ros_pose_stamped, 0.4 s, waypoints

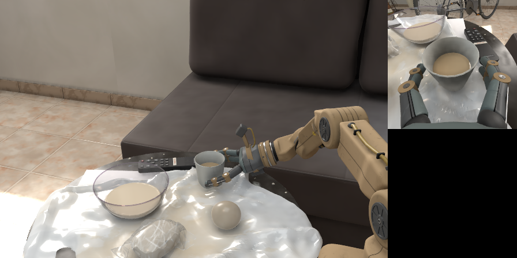R 462 -288 543, 90 26 -34, 28 -96 0, 91, tips 0 -53 124, 10 53 124, -10 53 124. Camera 139 606 1164, 33 -82 -47, -93 -36 -4
pose: {position: {x: 0.4623, y: -0.2877, z: 0.5429}, orientation: {x: -0.811, y: -0.115, z: -0.568, w: 0.081}}
gripper: {position: 0.0913}
thumb: {thumb_x: 0.0000, thumb_y: -0.0529, thumb_z: 0.1235}
index: {index_x: 0.0097, index_y: 0.0528, index_z: 0.1241}
middle: {middle_x: -0.0097, middle_y: 0.0528, middle_z: 0.1241}

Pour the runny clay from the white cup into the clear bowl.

pose: {position: {x: 0.4657, y: -0.2869, z: 0.5398}, orientation: {x: -0.811, y: -0.114, z: -0.568, w: 0.080}}
gripper: {position: 0.0931}
thumb: {thumb_x: 0.0000, thumb_y: -0.0553, thumb_z: 0.1220}
index: {index_x: 0.0097, index_y: 0.0539, index_z: 0.1231}
middle: {middle_x: -0.0097, middle_y: 0.0539, middle_z: 0.1231}
